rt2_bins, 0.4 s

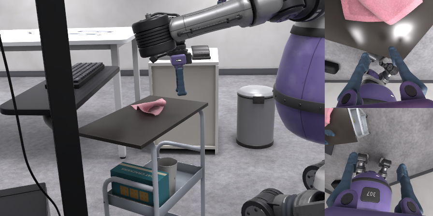R 445 23 887, 0 0 -100, 0 -100 0, 100. L 410 289 689, -10 -2 -100, 82 -57 -7, 50. Camera -547 1096 1019, 76 -58 -30, -61 -79 -4

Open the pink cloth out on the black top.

0 128 128 128 128 128 128 0 201 152 121 158 104 176 149
